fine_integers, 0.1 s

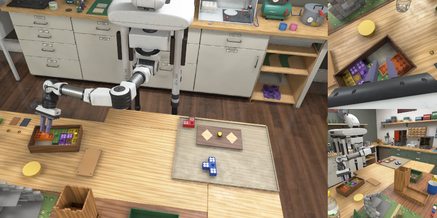R 639 -453 86, 54 -15 -83, -27 -96 0, 23. Base. Camera 1516 209 1137, -73 -6 -68, -12 99 3
63916,-45260,8645,29066,-3967,8821,2265,0,0,0

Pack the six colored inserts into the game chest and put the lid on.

64654,-43556,8952,29210,-3578,8672,2965,-4,-5,0
